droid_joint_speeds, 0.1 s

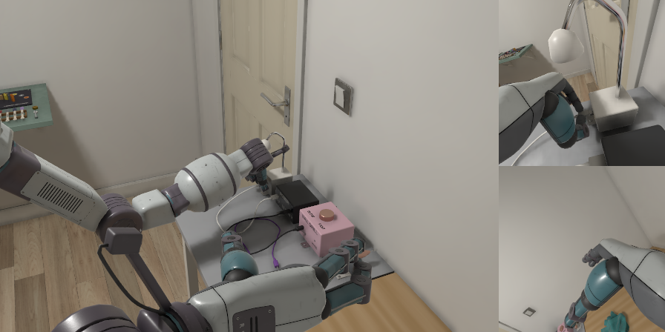R joints 33 68 3 121 -95 44 -101, 628 -306 612, 30 92 -26, 95 -31 2, 119, tips 21 -14 152, 30 130 154, 6 130 155. L joints 43 14 25 65 -39 -82 90, 709 700 36, 25 14 -96, 41 -91 -3, 0, tips 25 -42 134, 27 -70 136, 9 -56 78. Torso joints 551. Base. Camera 541 -753 994, 8 85 -51, 99 -10 -1

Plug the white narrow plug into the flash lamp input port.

[0.00, 0.00, 0.00, 0.00, 0.00, 0.00, 0.00, 0.00, 0.000, 0.000, 0.000, 0.000, 0.000, 0.000, 0.000, 0.000, 0.000, 0.01, 0.01, 0.00, -0.03, 0.00, 0.02, 0.01, 1.00, 0.000, 0.000, 0.000, 0.000, 0.000, 0.000, 0.000, 0.000, 0.000, 0.000, 0.000, 0.000, 0.00]
